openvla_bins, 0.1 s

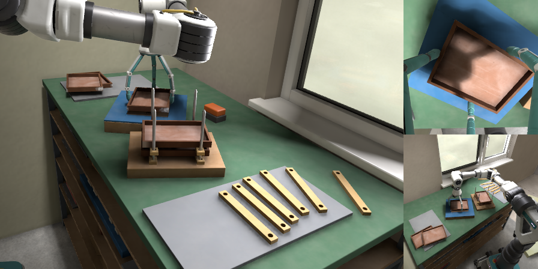R -174 -139 1189, -7 89 45, 1 46 -89, 142, tips 0 -71 201, 70 41 200, -69 40 200. Base. Camera 1290, 8 -89 -44

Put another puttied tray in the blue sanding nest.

127 130 128 128 128 128 185 128 127 128 128 128 128 128 128 128 128 128 128
